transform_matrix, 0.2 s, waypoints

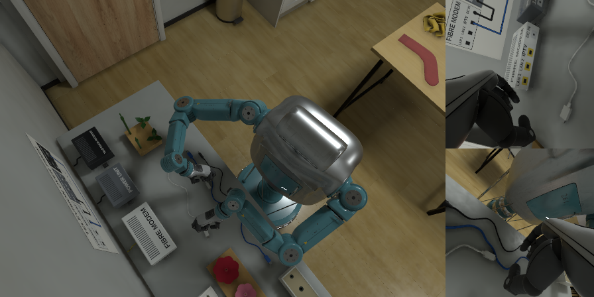R 386 -223 897, 14 28 -95, -84 55 4, 16, tips 17 25 107, 17 69 108, 6 44 74. L 523 -65 919, 29 31 -91, -79 62 -3, 16, tips 17 -25 106, 17 -69 108, 6 -44 74. Base. Camera 641 37 2182, -31 -22 -93, -70 72 6
right matrix: -0.530 -0.836 0.142 0.386 -0.789 0.548 0.279 -0.223 -0.311 0.036 -0.950 0.897; gripper: 0.016; thumb: 0.017 0.025 0.107; index: 0.017 0.069 0.108; middle: 0.006 0.044 0.074
left matrix: -0.549 -0.785 0.285 0.523 -0.721 0.618 0.313 -0.065 -0.422 -0.034 -0.906 0.919; gripper: 0.016; thumb: 0.017 -0.025 0.106; index: 0.017 -0.069 0.108; middle: 0.006 -0.044 0.074
base: 0.000 0.000 0.000

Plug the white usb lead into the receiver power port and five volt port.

right matrix: -0.460 -0.880 0.117 0.382 -0.832 0.473 0.291 -0.221 -0.311 0.036 -0.950 0.878; gripper: 0.008; thumb: 0.017 0.031 0.105; index: 0.018 0.063 0.106; middle: 0.006 0.044 0.073
left matrix: -0.502 -0.821 0.272 0.523 -0.756 0.569 0.324 -0.064 -0.421 -0.043 -0.906 0.896; middle: 0.006 -0.043 0.074
